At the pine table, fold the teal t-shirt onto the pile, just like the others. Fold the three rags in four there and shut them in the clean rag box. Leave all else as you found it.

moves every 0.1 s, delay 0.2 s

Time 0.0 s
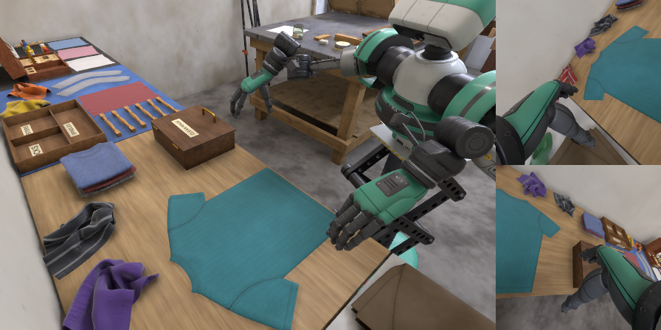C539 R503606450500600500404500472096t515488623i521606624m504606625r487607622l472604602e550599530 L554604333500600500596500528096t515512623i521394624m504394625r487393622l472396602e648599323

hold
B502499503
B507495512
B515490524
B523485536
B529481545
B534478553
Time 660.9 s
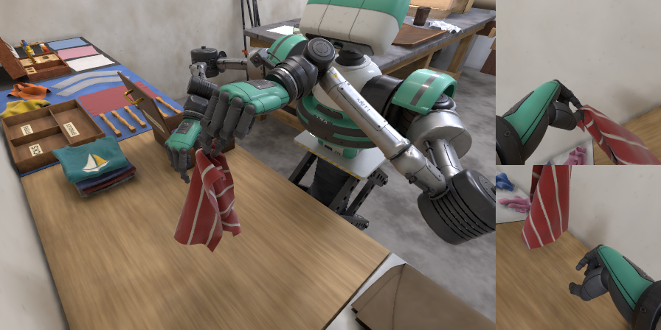C539 R466613381507596475454481413017t515525624i515570625m506543574r490540566l479539559e461584500 L486561336454579460559561553000t515459622i517445624m507455563r490457556l478458551e584580325

hold
hold
hold
hold
hold
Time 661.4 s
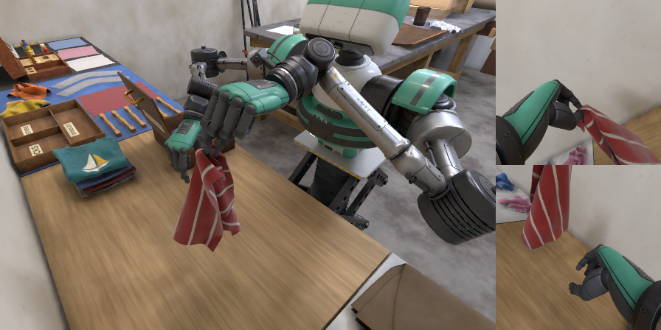C539 R465613381507596475454481413017t515525624i515570625m506543574r490540566l479539559e461584500 L486561336454579460559561553000t515459622i517445624m507455563r490457556l478458551e584580325

hold
hold
hold
R502498500498502499500t500499500 L500500500501499500500
R503497499497503498500 L500501500502498501500
R504497497495505496500 L500502500503496502500
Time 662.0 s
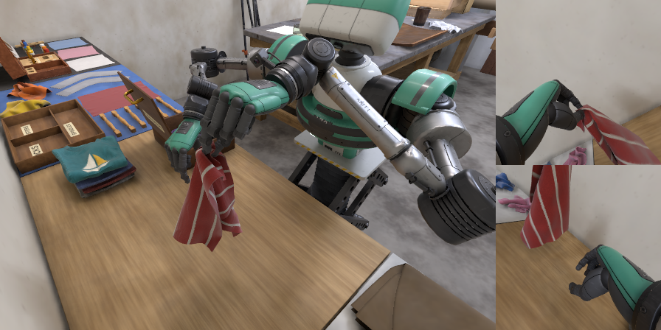C539 R466613381507596475454481413017t515525624i515570625m506543574r490540566l479539559e461584500 L486561336454579460559561553000t515459622i517445624m507455563r490457556l478458551e584580325

R505496496494507495500 L500503499505495502500
R506495496494507495500t500501500 L500503499505495502500
R506495496494507495500 L500502499505495502500
R506495496493508495500e500499501 L501503499505494502500
R506496496493508495500i500499500 L500503499506494502500
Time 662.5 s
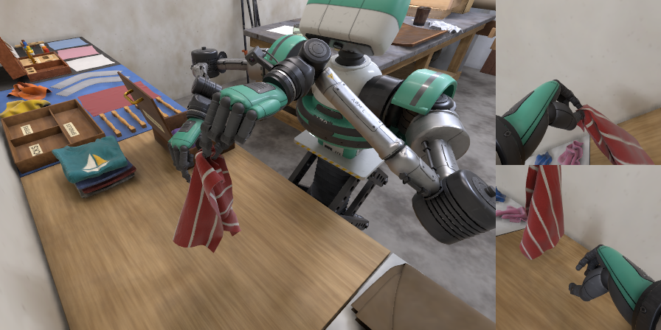C539 R468611379512593466444477420017t515524624i515570625m506543574r490540566l479539559e461585501 L486563335454580462553559560000t515459622i517445624m507455563r490457556l478458551e583581325

R505495496493507495500t500504499i500497499 L500503498506495502500
R506495495494507494500t500501500i500499500 L500503498505495502500
R506496495494507494500t500503500i500497500 L500503499505495502500
R506496496493508495500t500499501i500500501 L500503499505495502500
R506496496493508495500t500502500i500498500 L500503499505494502500
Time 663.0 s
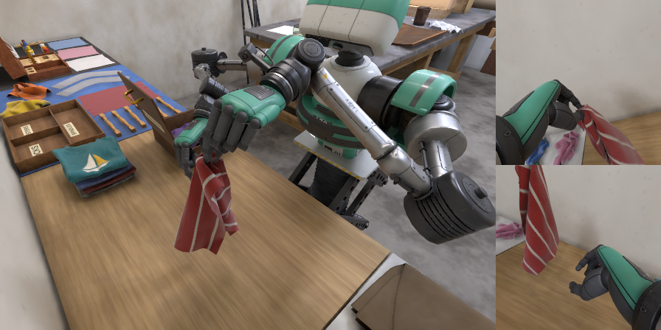C539 R471609377516587453432475431014t515527624i515568625m506543574r490540566l479539559e461586500 L486564335454582465544555571000t515459622i517445624m507455563r490457556l478458551e580582326

R506495496494507495500t500499500i500501500 L500503499506494502500
R506495496494507495500 L500503499506495502500
R506496496493507495500i499500500 L501503499505495502500
R506496495493508495500 L501503499505495502500
R506496496494508495500i499500500 L500503499505495502500e497499502
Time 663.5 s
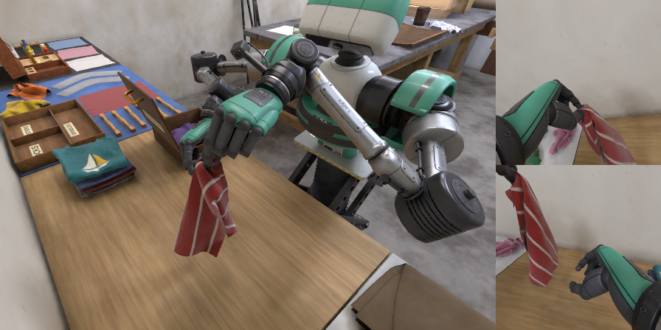C539 R474606374517579441421476444014t515527624i516568625m506543574r490540566l479539559e461588499 L486566334454583469535549580000t515459622i517445624m507455563r490457556l478458551e577583327

R506496496494507494500 L500503499505495501500
R506495495493507494500t500501500i500499500 L500503499506494501500
R506496496493508495500 L500504498506494502500
R507496496493507495500 L500503498505495502500
R507496495494507495500 L500503498505495502500
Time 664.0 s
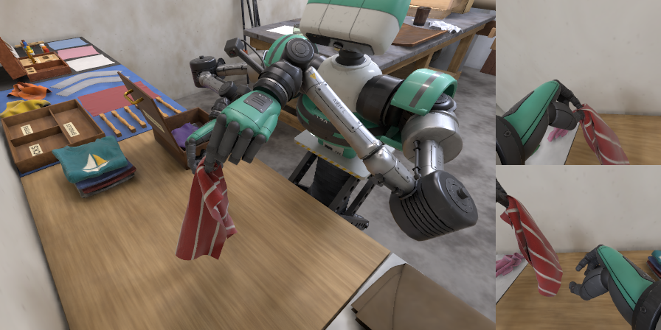C539 R478604372517569430411479458014t515526624i515568625m506543574r490540566l479539559e460591495 L486568334454585473525541588000t515459622i517445624m507455563r490457556l478458551e575584328

R507496495494507495500 L500502499505495502500
R506496496494508495500 L500503499506495502500
R506496496493508495500i500499500 L500503499506495502500
R507496495493507495500t501505499i501495499m500500499l500500499 L500503499505494502500
R507496495494507495500t500501500i500499500m500500501l500501500 L501503499505494502500
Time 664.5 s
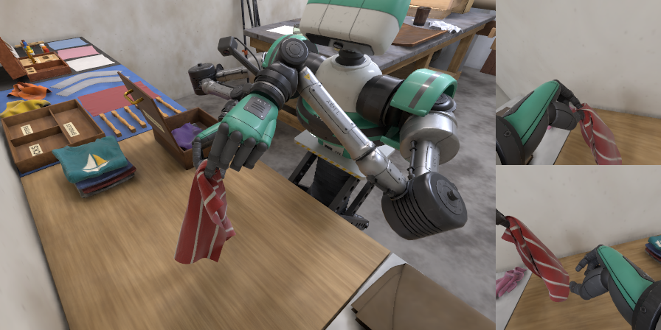C539 R481601369513559421405485473013t515527624i515567625m506543574r490540566l479539559e460595489 L486570333453585477515533593000t515459622i517445624m507455563r490457556l478458551e572585330

R507496495494507494500t500503499i500497499m500501500 L500503499505495502500e498499501
R507495495493507494500t500498500i500501500m500500501l500500501 L500503498505495502500e501496499
R507495495493508495500i500501500 L501503498505495502500e502493498
R507496496494508495500t500498501 L501503499506495502500e504491497
R506497496495506496500 L500502499505496502500
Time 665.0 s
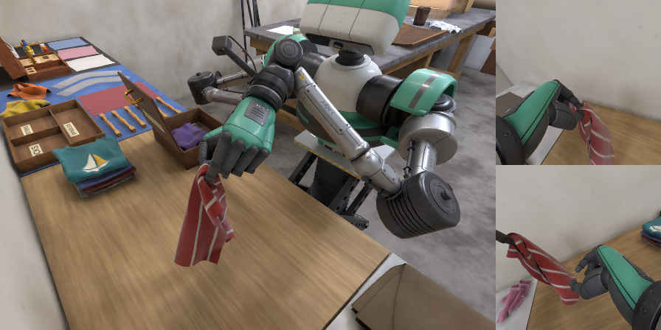C539 R484599366508548413401493487009t515530624i516564625m506544574r490540566l479539559e461600481 L486572333452585480504525597000t515459622i517445624m507455563r490457556l478458551e571585330

R504498497496504497500 L500501500503497501500e502494499
hold
R501499500
L500501500
R500499500
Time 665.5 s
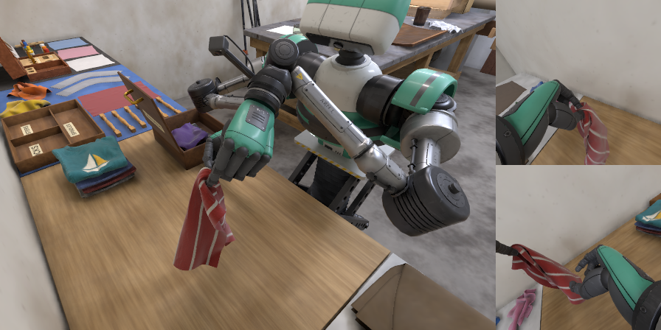C539 R487597364503541409400500497011t515528624i516565625m506543575r490540566l479539560e462603474 L486573332451585483497518598000t515459622i517445624m507455563r490457556l478458551e572582330

hold
hold
hold
hold
hold
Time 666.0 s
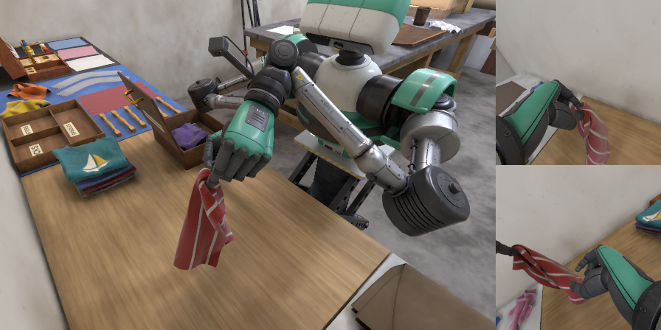C539 R487597364503541409400500497011t515528624i516565625m506543575r490540566l479539560e462603474 L486574332451585483497518598000t515459622i517445624m507455563r490457556l478458551e572582330

hold
hold
hold
hold
hold
hold
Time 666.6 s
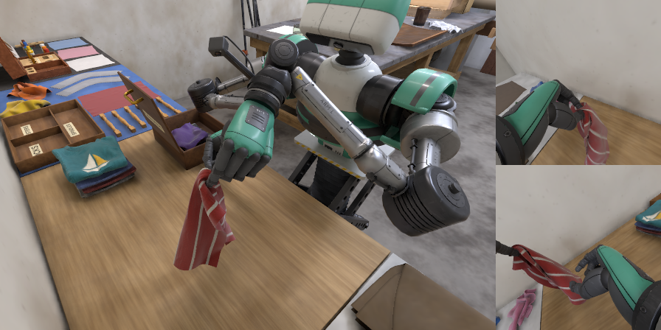C539 R487597364503541409400500497011t515528624i516565625m506543575r490540566l479539560e462603474 L486574332451585483497518598000t515459622i517445624m507455563r490457556l478458551e572582330

R499500500499498500500 L501497500499501500500
R498501499499495499500 L502495500497502500500
R496502498499492499500 L503492500495503500500
R495503497498491499500 L504491500494505500500
R494504497498490498500 L504490499494505499500
R494503497498489498500e499493522 L504490499494505499500
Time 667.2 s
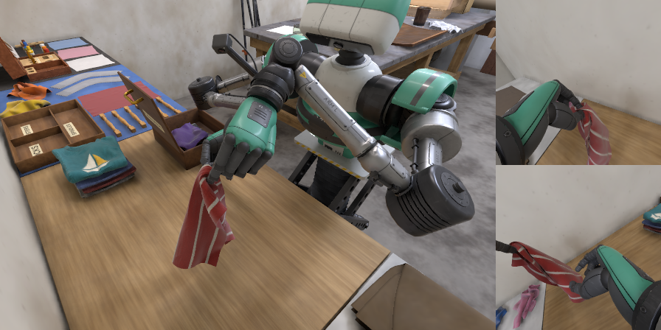C539 R486598364511539409401500488011t515528624i516565625m506543575r490540566l479539560e461603478 L487571332450584480501523597000t515459622i517445624m507455563r490457556l478458551e573581329

R495503497498489499500e499492521 L504489499493505499500
R495503497498489499500 L504490499493506500500
R495503496498489498500 L503489500493506500500
R495504496498489498500 L504490499494505499500
R494504497498489498500 L504490499494505499500
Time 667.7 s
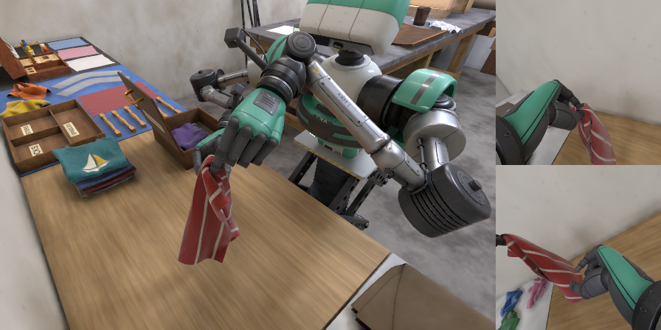C539 R483599362530536411405502469011t515528624i516565625m506543575r490540566l479539560e461600489 L489566331449583475511535593000t515459622i517445624m507455563r490457556l478458551e577579327

R494503497498489498500 L504490499493505500500
R494503496498489499500 L504490499493505500500
R494503496498489499500 L504490499493505500500
R494503497498489498500 L504490499494506499500
R495503497498489498500i500502501e497487502 L504490499494506499500
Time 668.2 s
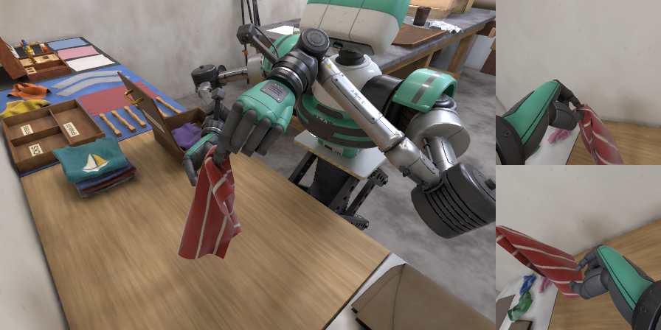C539 R481601360548531418413503450011t515528624i516565625m506543575r490540566l479539560e462598494 L491561330448580470520545587000t515459622i517445624m507455563r490457556l478458551e581578326

R495503496498489498500i500500501e496484499 L504490499493505500500e511494497
R495503496498490498500e495480497 L503490499493505500500
R496502497498491499500e495477496 L503491499495505500500
R499502497498492499500e495472493 L503494500496504499500
R499501496498493498500 L503494500496503499500
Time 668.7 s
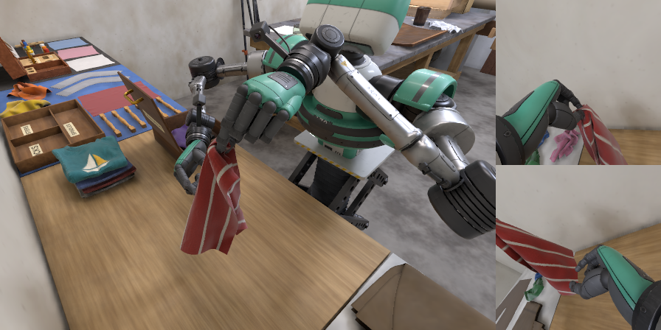C539 R480603358563527427424504435012t515528625i516566626m506543575r490540566l479539560e460591494 L492556330446577466528555579000t515459622i517445624m507455563r490457556l478458551e587575324

R499501495498494498500 L503494500496503500500
R495501497499495499500e501438477 L502494499496503500500
R492501499499495500500e504450478 L502494499496503500500e503499500
R492501499499494500500 L503493499496503500500e506498499
R494504498499492499500 L503493500495504500500e508500498
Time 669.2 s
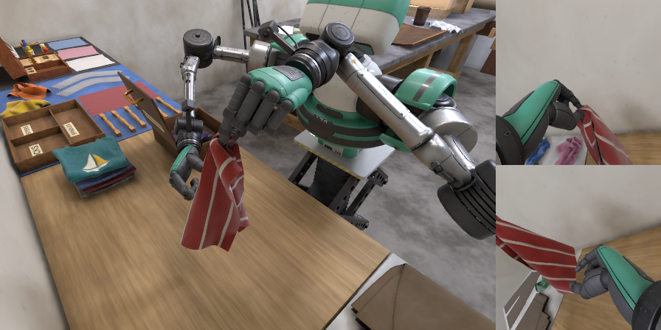C539 R479604356573523435433503426012t515528625i516566626m506543575r490540566l479539560e458568487 L494552329445575464534560573000t515459622i517445624m507455563r490457556l478458551e590575324

R495502496498490498500e501492481 L503490499494505500500
R495504495498490498500e499502482 L504490499493506499500
R495503495498489499500e498507483 L505489499493506499500
R495504496498489499500e498508482 L504491499494506499500
R496503496498490499500e499509484 L503490499494505500500e505501500
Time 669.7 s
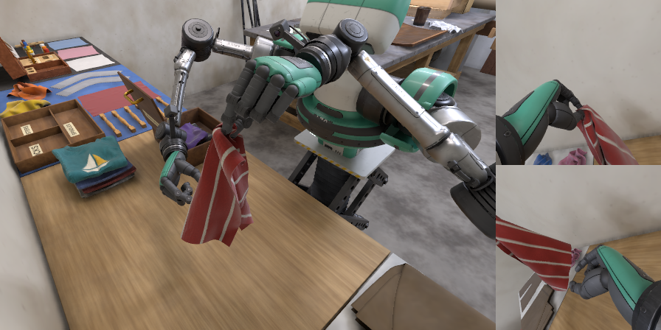C539 R476605355583520448447501415012t515528625i516566626m506543575r490540566l479539560e460559476 L495547329443572460541567562000t515459622i517445624m507455563r490457556l478458551e594574323

R496502496498492499500e499509487 L502492499495504500500e507498500
R498501498499495499500e499508492 L502494500496503500500
L502498500
R500499500
R499500500
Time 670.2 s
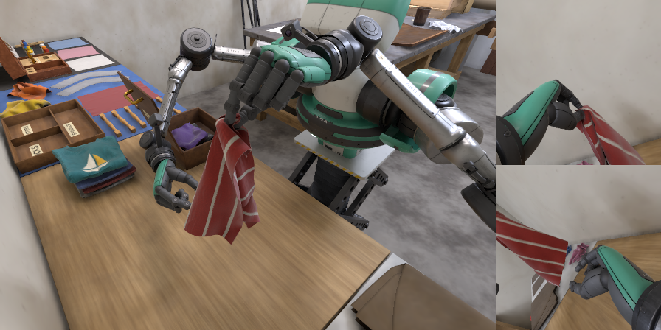C539 R474607354590517461460500408012t515528625i516566626m506543575r490540566l479539560e459564469 L497544328440569458546572553000t515459622i517445624m507455563r490457556l478458551e598574323

hold
hold
hold
hold
hold
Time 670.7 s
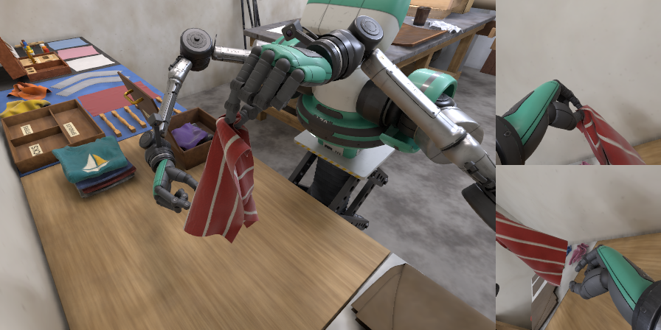C539 R474607354590517461460500408012t515528625i516566626m506543575r490540566l479539560e459564469 L497544328440569459546572553000t515459622i517445624m507455563r490457556l478458551e599574323

hold
hold
hold
hold
hold
hold
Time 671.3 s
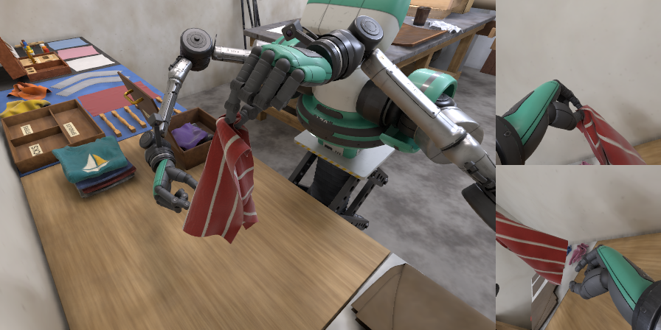C539 R474607354590517461460500408012t515528625i516566626m506543575r490540566l479539560e459564469 L497544328440569459546572553000t515459622i517445624m507455563r490457556l478458551e599574323

hold
hold
R504502499499500499500t500502500i500499500
R507504498497501496500t500501500i500498500
R511507498496503494500t500501500e495524507
R514508497496503492500t499501500i499499499e495531509
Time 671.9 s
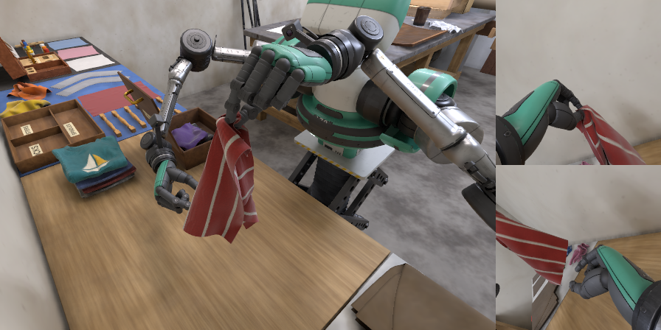C539 R475607354590517461460500408011t515528625i516565626m506543575r490540566l479539560e459564469 L497543328440569459546572553000t515459622i517445624m507455563r490457556l478458551e599574323

R515510497495504491500e497529507
R516509496495504491500t500501500e499525503
R516510496495504491500
R516509496495503491500i500501500
R516510496495503491500t501505499i501497499m500500499l500500499
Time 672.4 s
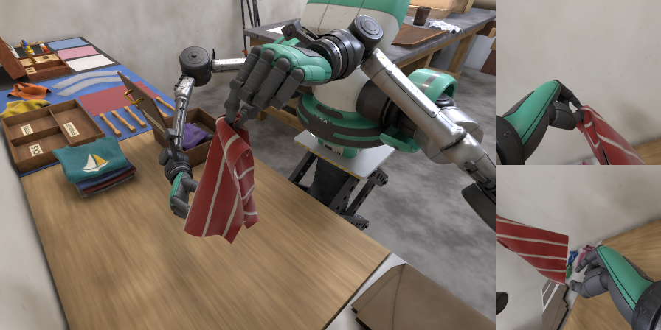C539 R483611351589498454454499411008t515530625i515563625m506543575r490540566l479539560e458578471 L497543328440569459546572553000t515459622i517445624m507455563r490457556l478458551e599574323

R516509496495504492500t500501500i500499501l501500500
R513508497496503493500t500503499i500498500
R509505498497502495500t500498500i500501500
R505502499i500501500m500500501
R502501500500501499500
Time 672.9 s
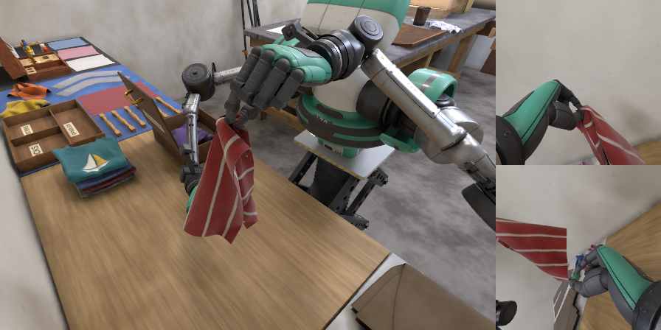C539 R490615349585481450449500414004t515533624i516562625m506543574r490540566l479539560e459591471 L497544328440569459546572553000t515459622i517445624m507455563r490457556l478458551e599574323

hold
hold
R502499499
R505499497
R509499496
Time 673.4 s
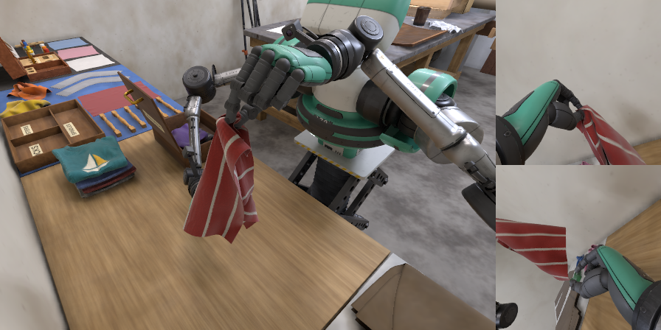C539 R491615349584479449448500415007t515531624i516563625m506543575r490540566l479539560e459593471 L497543328440569459546572553000t515459622i517445624m507455563r490457556l478458551e599574323

R510499495
R510498495
R510497495
R509496495
R509495495500499500500
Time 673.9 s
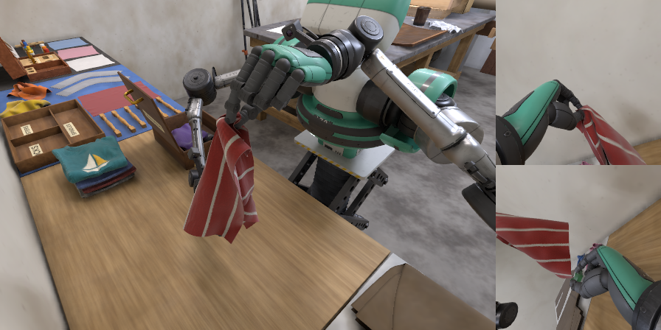C539 R495614347584479449448500415007t515531624i516563625m506543575r490540566l479539560e459594470 L497544328440569459546572553000t515459622i517445624m507455563r490457556l478458551e599574323

R507495496
R505495497
hold
hold
hold
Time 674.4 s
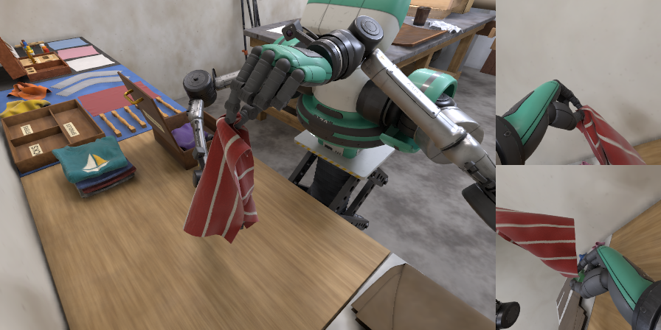C539 R499612345584479450449500414007t515531624i516563625m506543575r490540566l479539560e460595468 L497544328440569459546572553000t515459622i517445624m507455563r490457556l478458551e599574323

R501498500i500499500
R501496500t500502500i500498500
R501495500t500503499i500496499m500500499
R501496501t501512497i502488496m500500497r500500498l500500498
Rt500501500i500498500m500501500r499500500l499500500
R500499500t501506498i501494498m500500499r500500499l500500499
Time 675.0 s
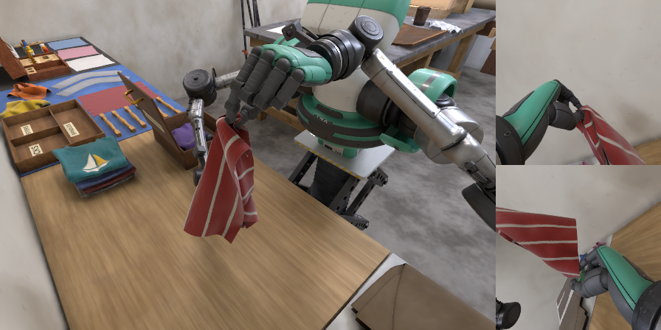C539 R499611345584479450449500414005t515532624i516561625m506543574r490540566l479539560e460594468 L497544328440569459546572553000t515459622i517445624m507455563r490457556l478458551e599574323

Rt499496502i499505502m500500502r500500501l500500501
Rt500503499i500497499m500500501
Rt501514495i502487495m500500498r500501498l500501498
Rt500501500i499500500m499500500r500500501l501500500
Rt501509497i501493497m500500499r500500499l500500499
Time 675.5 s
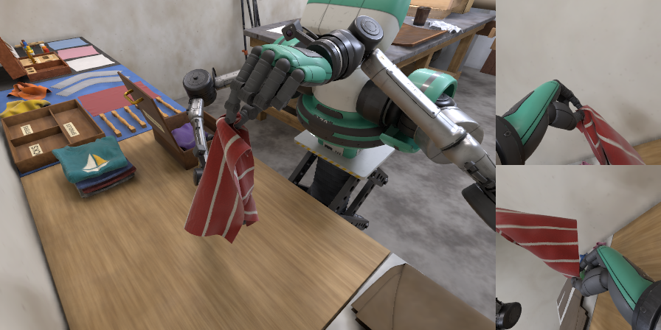C539 R499611345584479450449500414000t515537623i516556624m506543574r490540565l479539559e460594468 L497544328440569459546572553000t515459622i517445624m507455563r490457556l478458551e599574323

Rt502521491i503481491m500500497r500500497l500500498
Rt504531484i506471483r500500497
Rt505536479i507466478m500500497r500500497l501501498
Rt505537477i506466476m500500497r500500497l501501498
Rt506537477i507466476m500500497l501501498
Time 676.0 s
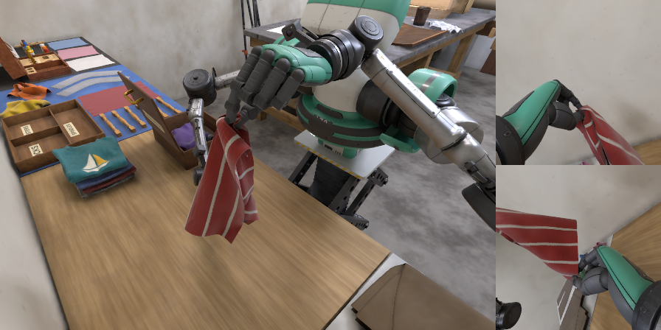C539 R499611345584479450449500414000t517541622i519553623m506544570r490540562l479540557e460594468 L497544328440569459546572553000t515459622i517445624m507455563r490457556l478458551e599574323

Rt507538477i508465476m500500497r500500497l500500498
Rm500500497l500500498
Rt507538476i508464475m500500497r500501498l500500498
Rm500500497l500501498
Rm500501498r499501499
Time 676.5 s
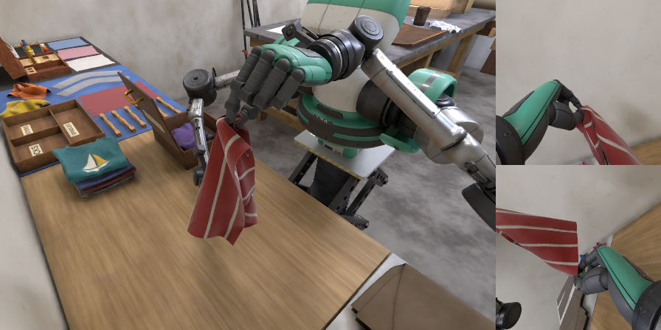C539 R499611345584479450449500414000t515542622i517552624m506544566r490540559l479541553e460594468 L497544328440569459546572553000t515459622i517445624m507455563r490457556l478458551e599574323

Rr499501499l500501499
Rm500501499
Rr500501499
R500499501r500501499
R499496502501501502500 L502501499
R496493503502501505500 L504503497501501500500
R493489504504501508500 L506505494
